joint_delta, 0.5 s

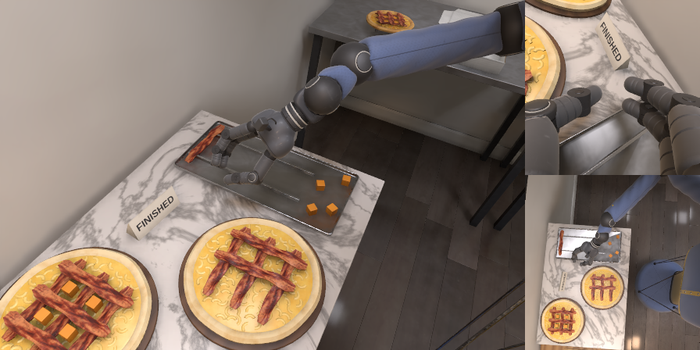R joints 40 45 -66 111 -30 -29 134, 749 -25 100, 49 57 -66, 86 -42 28, 26, tips 0 -25 176, 15 24 178, -15 24 178. Torso joints 916. Base. Camera 381 441 702, 35 -60 -72, -82 -56 6

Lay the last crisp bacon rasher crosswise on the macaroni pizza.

R587501493310395825341501t500500500i500500500m500500501
